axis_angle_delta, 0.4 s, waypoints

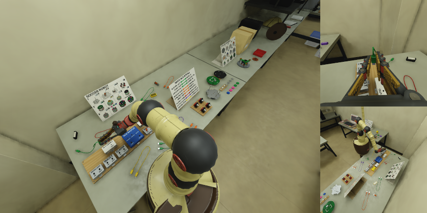R 549 200 246, 18 92 -33, 98 -18 3, 14. Base. Camera 31 140 1086, 44 -42 -79, -69 -72 0

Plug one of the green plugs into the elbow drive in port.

position: -6.2 -5.3 -11.8; rotation: -0.04 0.02 1.00 10.1; gripper: 0.0
